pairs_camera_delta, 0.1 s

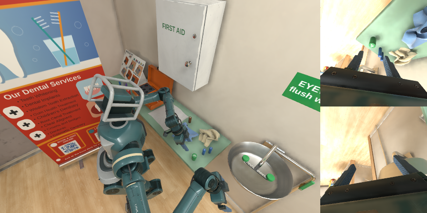R 292 397 663, 60 60 52, 7 -69 72, 110. L 169 234 901, 50 73 47, 32 -66 68, 58. Base. Camera 935, -4 -73 -69

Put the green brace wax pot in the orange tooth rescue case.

R: position x=+0 y=+0 z=+0 | L: position x=+16 y=+26 z=+14 rotation rx=-0.1 ry=+0.1 rz=+0.0 grip=-4 | base forward=+0 left=+0 turn_left=+0.0
